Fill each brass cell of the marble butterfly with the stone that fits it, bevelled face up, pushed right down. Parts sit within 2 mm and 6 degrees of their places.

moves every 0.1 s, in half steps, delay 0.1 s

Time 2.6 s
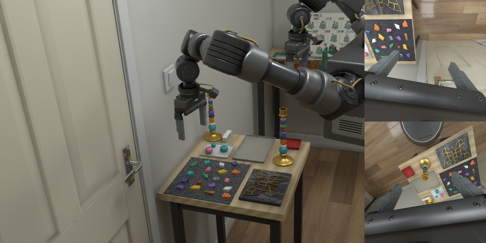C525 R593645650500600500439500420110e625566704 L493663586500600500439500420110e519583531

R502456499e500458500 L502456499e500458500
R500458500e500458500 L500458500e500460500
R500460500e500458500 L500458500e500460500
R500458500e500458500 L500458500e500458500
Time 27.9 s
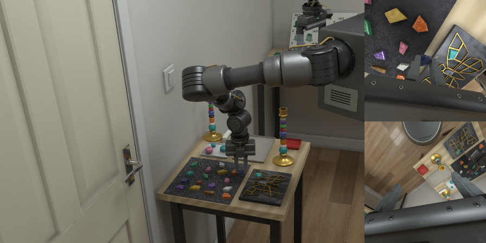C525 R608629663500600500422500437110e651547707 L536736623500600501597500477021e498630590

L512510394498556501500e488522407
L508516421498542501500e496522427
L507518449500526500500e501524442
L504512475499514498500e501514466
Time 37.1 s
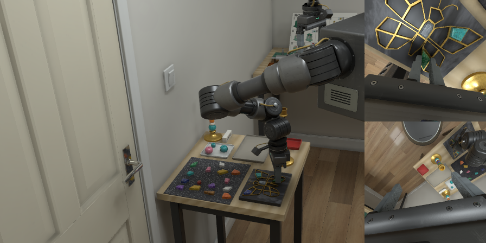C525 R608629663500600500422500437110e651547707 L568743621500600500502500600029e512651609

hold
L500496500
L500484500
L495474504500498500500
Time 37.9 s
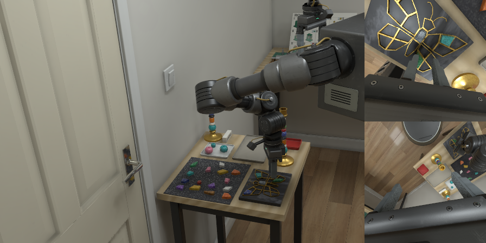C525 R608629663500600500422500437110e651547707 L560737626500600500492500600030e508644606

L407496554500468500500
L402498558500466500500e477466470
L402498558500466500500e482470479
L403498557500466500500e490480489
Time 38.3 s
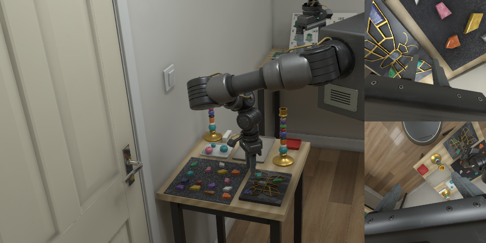C525 R607629663500600500422500438110e651547708 L540736638500600500468501595030e503637600

L402498558501466502500e495486498
L400500558503466501500e499486509
L402500558503466501500
L400498560500466500500
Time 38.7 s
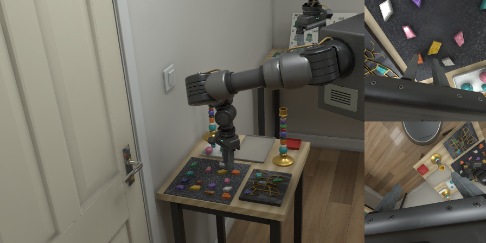C525 R608629663500600500422500437110e651547707 L518736650500600500445500584030e503635601

L404498559500466500500
L404500559501466502500
L410506553501470502500
L423510546501474502500
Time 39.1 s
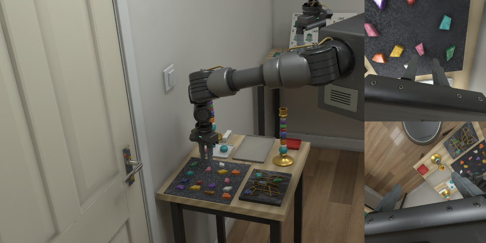C525 R608629663500600500422500438110e651547707 L498736663501600500427501568030e507636611

L442512533501480502500
L467510520501488502500
L484506510
hold
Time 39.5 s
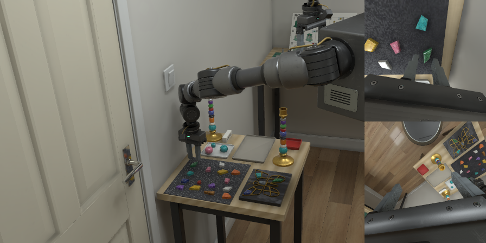C525 R608629663500600500422500437110e651547707 L489738668500600500420500560030e513639620

hold
hold
L500516500
L500530500498498501500
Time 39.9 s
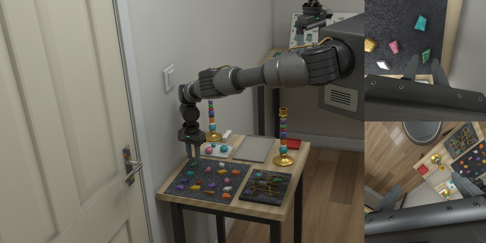C525 R608629662500600500422500437110e651547707 L489740668500600500420500560030e514639620

L502534499
L501526502
L500514500
L500504500
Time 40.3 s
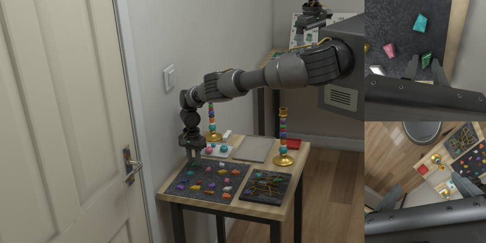C525 R608629663500600500422500437110e651547707 L490745668500600499420500560030e518644624

hold
hold
L500500500500500500481
hold
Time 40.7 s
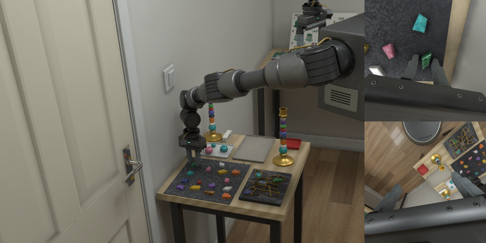C525 R608629663500600500422500437110e651547707 L489745668500600500420500560025e518644624

hold
hold
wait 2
L500482500
L503466497502502499500
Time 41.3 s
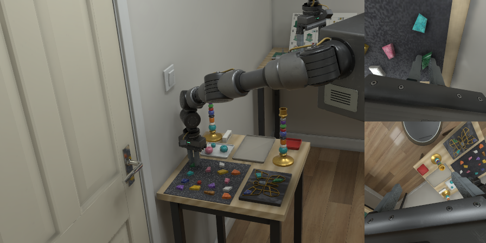C525 R608629663500600500422500437110e651547707 L490745668500600499420500560017e517643623

L515460488502510499500
L531464472500520500500
L552472454499536498500e452462436
L572484439499548498500
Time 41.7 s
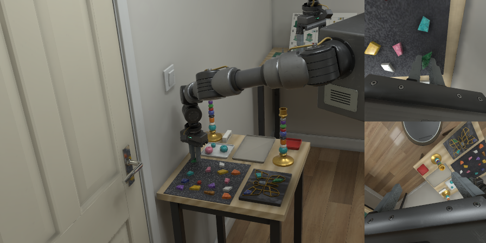C525 R608629663500600500422500437110e651547707 L494737664499600500427499568017e507635611

L585492428499556498500
L592496423499562498500
L592498423499562498500
L593500421499564498500
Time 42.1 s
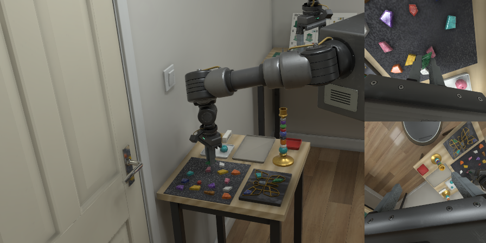C525 R608629663500600500422500437110e651547708 L512735649500600500461499592017e501633597

L591502421499564498500e491498467
L591502421498562501500e495502479
L593500421498562501500e497506486
L593500421499562498500e501512491
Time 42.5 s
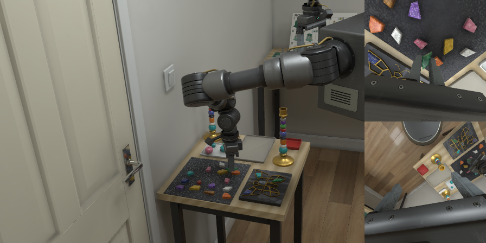C525 R608629663500600500422500437110e651547708 L531735632499600500506500600017e499633592

L594500423499564498500
L590502424499562498500
L586506425498560501500
L577512435500552500500
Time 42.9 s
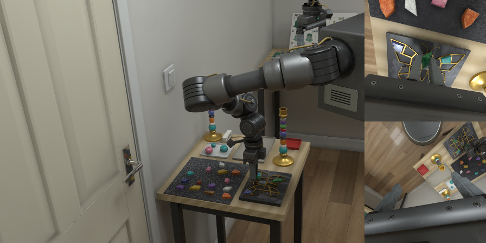C525 R608629663500600500422500437110e651547707 L550736615500600501551500586017e501639593

L557516452500540500500
L539516467499526498500
L520510485499512498500
hold
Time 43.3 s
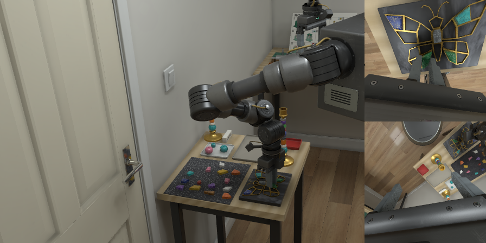C525 R608629663500600500422500437110e651547707 L562739606500600500571499570017e504646595

hold
hold
L498506501499500503500
L498512501
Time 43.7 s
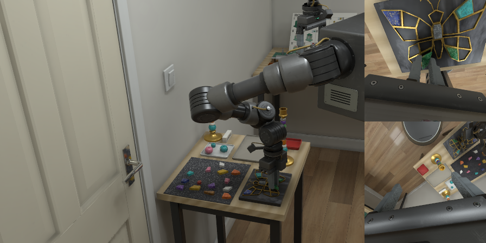C525 R608629663500600500422500437110e651547707 L562739606500600500572500570017e505647595

L500514500
L500512500
L499512498
L499510498
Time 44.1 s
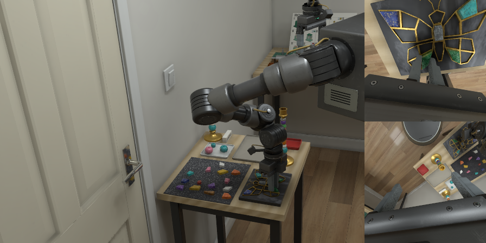C525 R608629663500600500422500437110e651547707 L562742606500600500572501570017e505649594

L500506500
hold
hold
hold
L500500500
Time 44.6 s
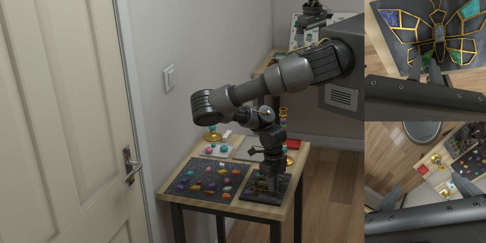C525 R608629663500600500422500437110e651547707 L562743606500600500572500570017e505649594

hold
hold
hold
L500500500500500500517
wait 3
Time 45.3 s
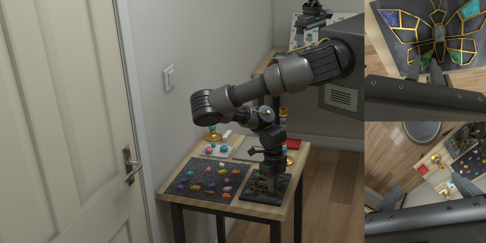C525 R608629663500600500422500437110e651547707 L562743606500600500572500570034e505649593

hold
hold
L500496500
L500484500
L496474506500496500500
